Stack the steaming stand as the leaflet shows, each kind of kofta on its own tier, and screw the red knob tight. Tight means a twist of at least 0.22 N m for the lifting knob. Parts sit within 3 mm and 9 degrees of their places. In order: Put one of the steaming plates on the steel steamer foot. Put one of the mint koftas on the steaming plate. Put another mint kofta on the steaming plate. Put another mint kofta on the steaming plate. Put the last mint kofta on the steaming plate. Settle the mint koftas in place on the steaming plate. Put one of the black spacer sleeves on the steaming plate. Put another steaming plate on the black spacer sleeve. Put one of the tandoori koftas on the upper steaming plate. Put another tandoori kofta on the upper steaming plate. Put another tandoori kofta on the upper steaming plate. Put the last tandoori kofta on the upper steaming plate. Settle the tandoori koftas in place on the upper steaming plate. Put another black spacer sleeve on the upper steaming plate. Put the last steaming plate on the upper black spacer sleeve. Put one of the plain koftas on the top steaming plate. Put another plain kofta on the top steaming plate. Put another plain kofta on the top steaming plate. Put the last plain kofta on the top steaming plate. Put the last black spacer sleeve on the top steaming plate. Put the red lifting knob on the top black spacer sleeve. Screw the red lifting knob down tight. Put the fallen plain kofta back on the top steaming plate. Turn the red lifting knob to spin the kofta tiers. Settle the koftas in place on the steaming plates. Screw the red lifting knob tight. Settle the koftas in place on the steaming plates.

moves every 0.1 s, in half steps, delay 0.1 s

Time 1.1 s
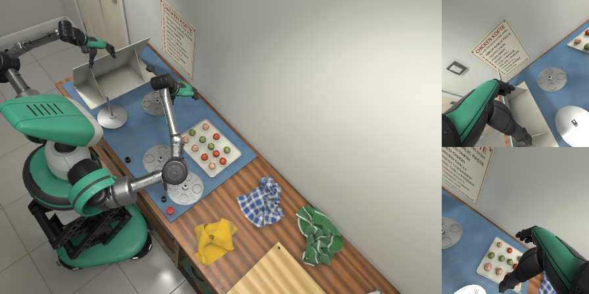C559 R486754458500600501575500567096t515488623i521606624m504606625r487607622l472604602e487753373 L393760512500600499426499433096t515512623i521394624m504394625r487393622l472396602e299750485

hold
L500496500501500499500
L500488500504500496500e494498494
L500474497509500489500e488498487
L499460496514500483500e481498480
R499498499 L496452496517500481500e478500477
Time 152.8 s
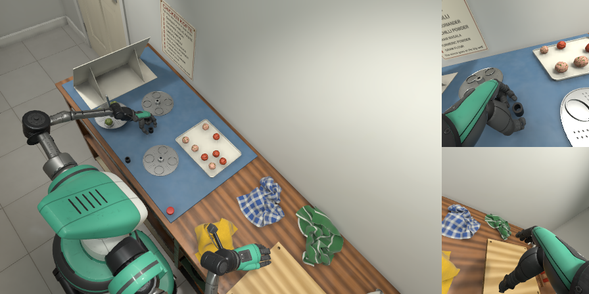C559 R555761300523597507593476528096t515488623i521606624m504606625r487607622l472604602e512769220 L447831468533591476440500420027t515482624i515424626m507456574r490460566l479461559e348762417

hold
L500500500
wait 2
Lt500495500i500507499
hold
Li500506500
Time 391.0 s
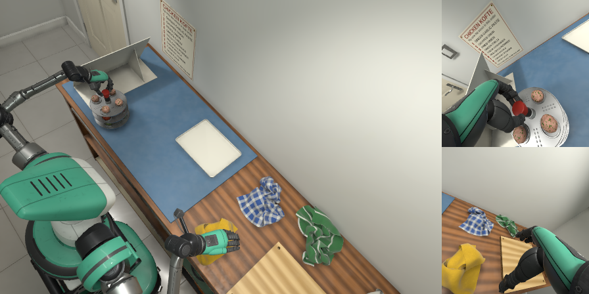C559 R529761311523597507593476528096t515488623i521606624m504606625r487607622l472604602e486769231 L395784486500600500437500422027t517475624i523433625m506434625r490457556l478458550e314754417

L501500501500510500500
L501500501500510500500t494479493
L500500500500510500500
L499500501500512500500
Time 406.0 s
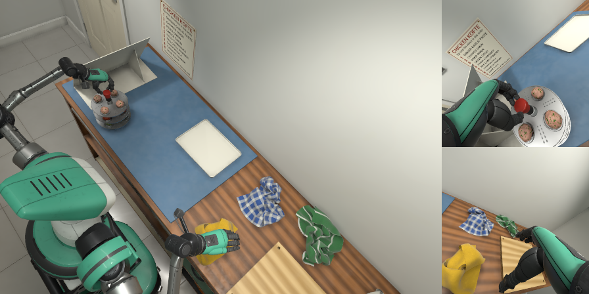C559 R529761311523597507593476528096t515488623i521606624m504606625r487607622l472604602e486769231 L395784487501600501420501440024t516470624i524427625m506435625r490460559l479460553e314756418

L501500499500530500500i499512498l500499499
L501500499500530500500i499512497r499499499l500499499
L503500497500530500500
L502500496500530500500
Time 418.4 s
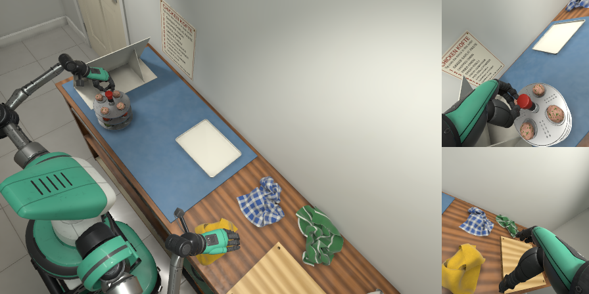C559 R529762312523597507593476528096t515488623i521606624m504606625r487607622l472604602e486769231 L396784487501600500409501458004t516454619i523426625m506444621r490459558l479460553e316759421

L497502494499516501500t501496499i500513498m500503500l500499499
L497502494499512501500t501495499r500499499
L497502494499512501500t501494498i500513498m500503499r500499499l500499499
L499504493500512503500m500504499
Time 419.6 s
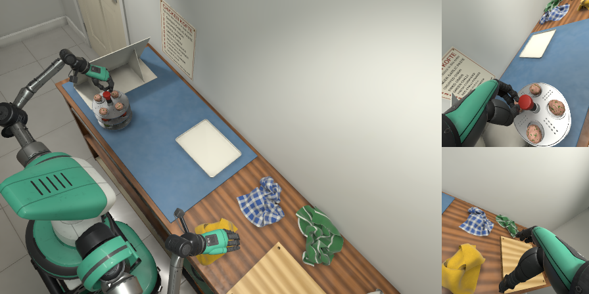C559 R529762312523597507593476528096t515488623i521606624m504606625r487607622l472604602e486769231 L396783488501600500402501482000t516452620i523433625m506447623r490457556l478458551e320764426

L499506496499514501500
L499506496499510501500t501492497
Li500507498m500505498
Li500507498
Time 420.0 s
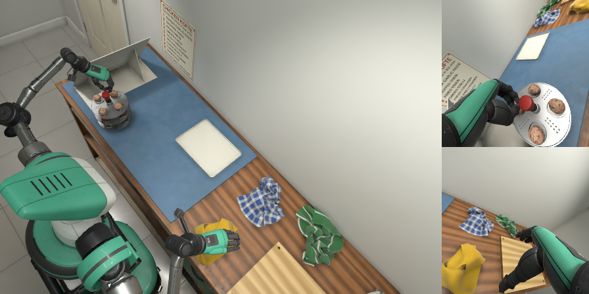C559 R529762312523597507593476528096t515488623i521606624m504606625r487607622l472604602e486769231 L396783488502600500401502489000t516452620i523437624m506447623r490457556l478458551e321766428

Lm500506498
hold
Lt501494498i500505499
L499506493500494503500t500497499i500504499m500504498
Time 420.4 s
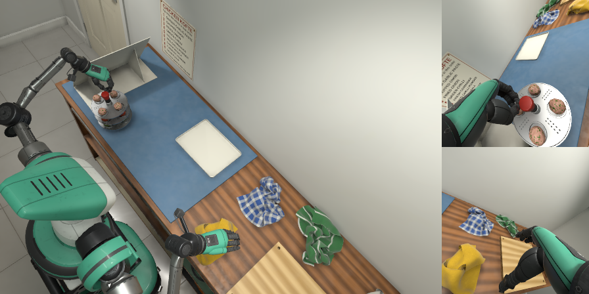C559 R529762311523597507593476528096t515488623i521606624m504606625r487607622l472604602e486769231 L396783488501600500401501489000t516451620i523439624m506448624r490457556l478458551e322766428

L497506491499488501500t500498500i500503500m500503499
L497504491499484501500t500499500i500502500m500502499
L496504493499482501500t500501500i500501500m499502499
L499506493500480503500t500508502i501497500m500496500r500501502l500501501
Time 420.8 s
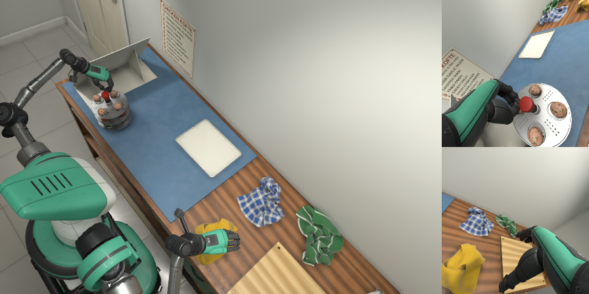C559 R529762311523597507593476528096t515488623i521606624m504606625r487607622l472604602e486769231 L396783487501600500402501481000t516451621i523439624m507447624r490457556l478458551e320764426

L497506494499474501500t500521504i501491501m500485501r500501504l501503504
L499504493499458501500t500529504i501488501m500482501r500502508l500501506
L499502493500444500500t501531504i501490501m500483501l500501505
L499498493500440500500t501518501i500498500
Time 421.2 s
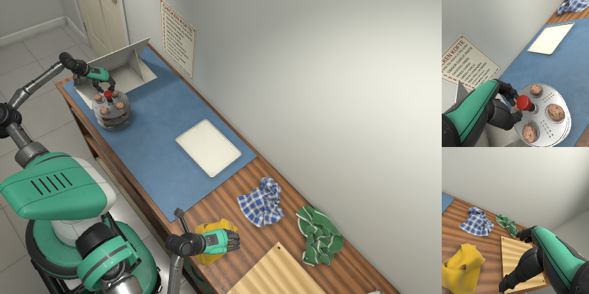C559 R529762312523597507593476528096t515488623i521606624m504606625r487607622l472604602e486769231 L396784487501600499409500458030t515472624i523424626m506432625r490459562l478460555e317760422

L497498494500450500500t500497500m500504500r500500503l501501503
L499498499500470500500t500486499i500503499m500504499
L500500500500490500500t501481498i500505499m500506499r500500498l501500499
hold
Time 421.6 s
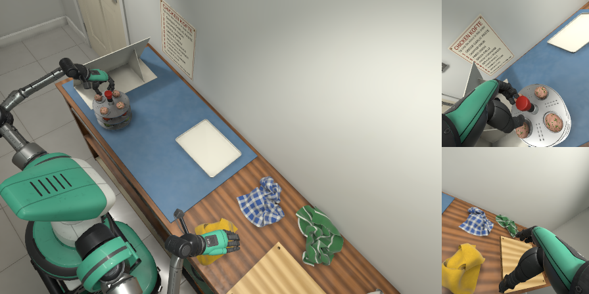C559 R529761311523597507593476527096t515488623i521606624m504606625r487607622l472604602e486769231 L395784486501600500425500434030t515473624i524424625m506431625r490460565l479461559e314754417

L499498499500504500500
Lt500498500r500500497l501499498
Lt499500500l500500498
Lr500500497l500500498
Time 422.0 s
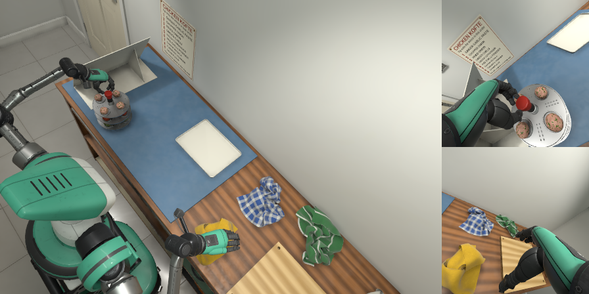C559 R529761311523597507593476528096t515488623i521606624m504606625r487607622l472604602e486769231 L395784486501600500424500435021t515465623i524425625m506433624r490460561l479460556e314754417

Lt501500500i499504500r500499498l500500498
Lt501499500
Lt501497499i500505500m500501500r499499499l500499499
L499500499501506499500t500496499m500502500r499499498l500499499
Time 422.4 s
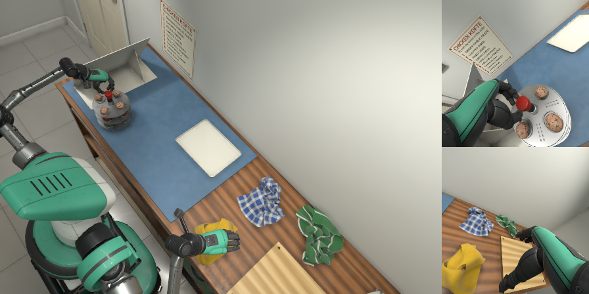C559 R529761311523597507593476528096t515488623i521606624m504606625r487607622l472604602e486769231 L395784486501600500424500435021t515465623i523425625m506433624r490459559l479460553e314754417

L500500500501514499500t500495499i500506499l500499499
L500500500500522500500t501494498i499507499m500502499r500499498l500499498
L500500500500526500500t501492498i499508499m500503499
L499500499500528500500t501491497i499509498m500503499
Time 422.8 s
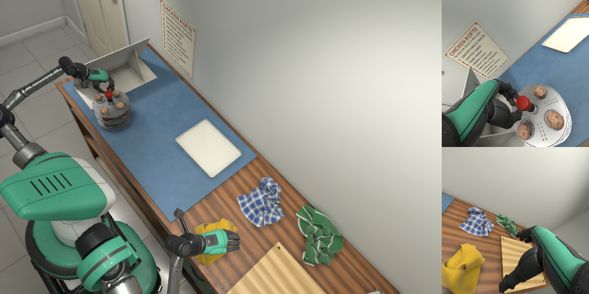C559 R529761311523597507593476528096t515488623i521606624m504606625r487607622l472604602e486769231 L395784487501600500417501444018t515463623i523425626m506435624r490458557l478459552e314755418

L500500497500530500500t501490496i500511498m500504499r500499499
L500500497501530501500t502490496i500513497
L502500496501530501500m500503499
L500500494499530501500t502492497i500515497m500503499
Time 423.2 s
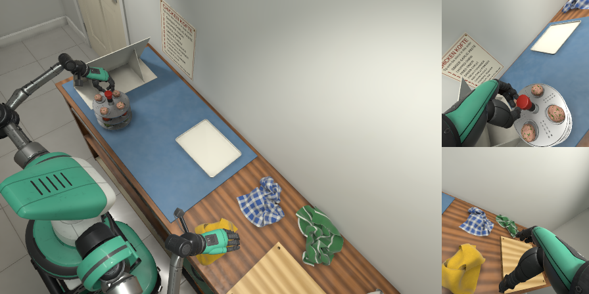C559 R529761312523597507593476528096t515488623i521606624m504606625r487607622l472604602e486769231 L395784487501600501408501461010t515457621i523426625m506439623r490457556l478458551e316759421

L500500494499530501500t502491497i500512498
L499500493499522501500i500512498
L497502494499516501500t502492497i500512498m500501500
L497502494499512501500i500512498m500502500
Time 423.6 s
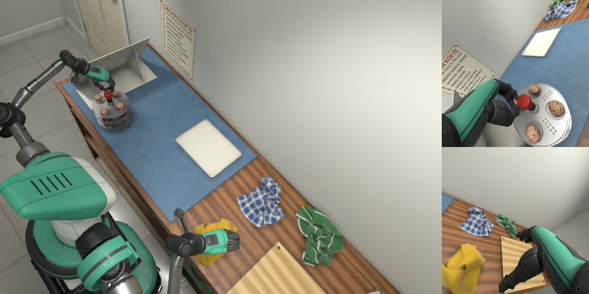C559 R529762312523597507593476528096t515488623i521606624m504606625r487607622l472604602e486769231 L396784487501600500403501476003t515453619i523428625m506442622r490457556l478458551e318762425

L497502494500512500500t502494498
L499502493500510500500i500512498
L499504493499510501500t502494498
L499504493500510503500t502494498i500511498m500503499
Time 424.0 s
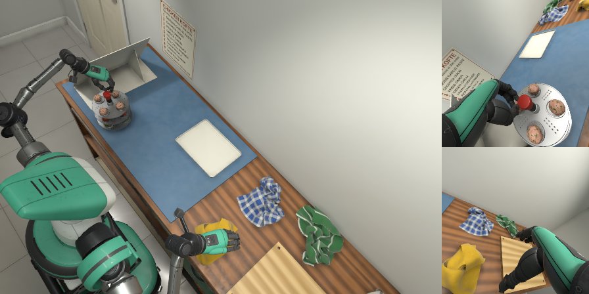C559 R529762312523597507593476528096t515488623i521606624m504606625r487607622l472604602e486769231 L396784488502600500402502482000t515451619i522430625m506442622r490457556l478458551e319763426

L497504494500508503500i500511498
L497504494500506503500t502494498
L497506494499506501500t502493497i500511497m500503499
L497506494499506501500m500504499
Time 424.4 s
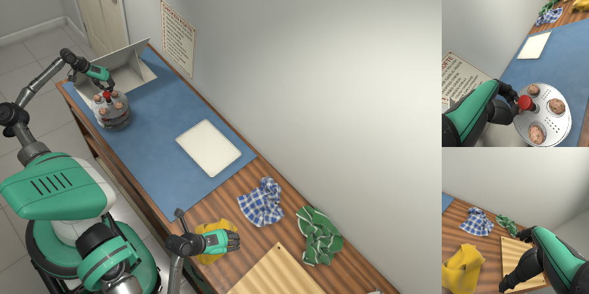C559 R529762312523597507593476528096t515488623i521606624m504606625r487607622l472604602e486769231 L396783488501600500401501487000t515451620i522432625m506443622r490457556l478458551e321764427

L497506494499506501500
hold
L499504493
hold
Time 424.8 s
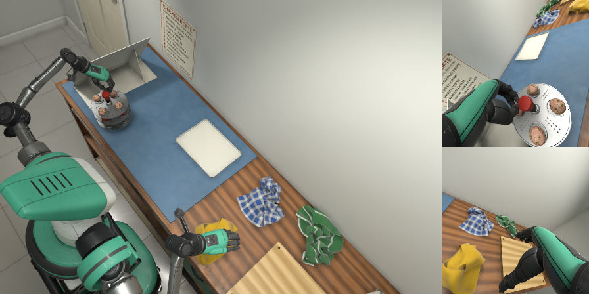C559 R529762312523597507593476528096t515488623i521606624m504606625r487607622l472604602e486769231 L396784488502600500401502489000t515450619i522435624m506443623r490457556l478458551e321765428

hold
hold
L497504494500496503500t502495498i500506499m499503499
L497504494499488501500t502497499i500505499m499502499
